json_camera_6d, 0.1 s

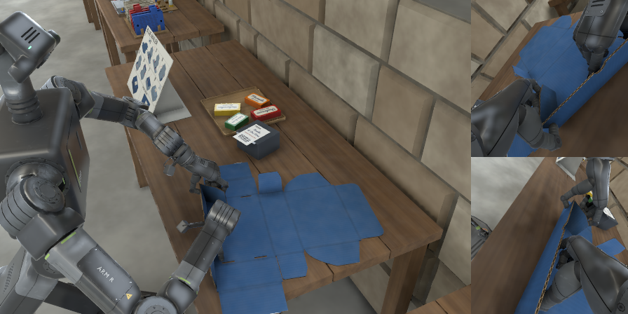R -50 244 1265, 7 80 60, -17 -59 79, 74, tips 15 -13 122, 15 108 123, 6 44 75, -10 40 66, -21 39 60. L -82 117 1375, 6 79 61, -100 0 10, 30, tips 16 -16 107, 16 -79 107, 6 -44 74, -10 -40 66, -21 -39 60. Base. Camera 973, -6 -79 -61
{"right": {"position": [-0.050, 0.244, 1.265], "rotation": [-0.983, 0.154, -0.097, -0.170, -0.587, 0.792], "gripper": 0.074, "thumb": [0.015, -0.013, 0.122], "index": [0.015, 0.108, 0.123], "middle": [0.006, 0.044, 0.075], "ring": [-0.010, 0.040, 0.066], "little": [-0.021, 0.039, 0.060]}, "left": {"position": [-0.082, 0.117, 1.375], "rotation": [-0.077, 0.616, -0.784, -0.995, 0.000, 0.098], "gripper": 0.030, "thumb": [0.016, -0.016, 0.107], "index": [0.016, -0.079, 0.107], "middle": [0.006, -0.044, 0.074], "ring": [-0.010, -0.040, 0.066], "little": [-0.021, -0.039, 0.060]}, "base": [0.000, 0.000, 0.000]}

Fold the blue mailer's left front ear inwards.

{"right": {"position": [-0.050, 0.252, 1.269], "rotation": [-0.983, 0.151, -0.101, -0.172, -0.593, 0.787], "gripper": 0.059, "thumb": [0.015, -0.008, 0.123], "index": [0.016, 0.108, 0.123], "middle": [0.006, 0.044, 0.075], "ring": [-0.010, 0.040, 0.066], "little": [-0.021, 0.039, 0.060]}, "left": {"position": [-0.082, 0.120, 1.372], "rotation": [-0.240, 0.600, -0.763, -0.969, -0.099, 0.227], "gripper": 0.030, "thumb": [0.016, -0.016, 0.107], "index": [0.015, -0.078, 0.107], "middle": [0.006, -0.044, 0.074], "ring": [-0.010, -0.040, 0.066], "little": [-0.021, -0.039, 0.060]}, "base": [0.000, 0.000, 0.000]}
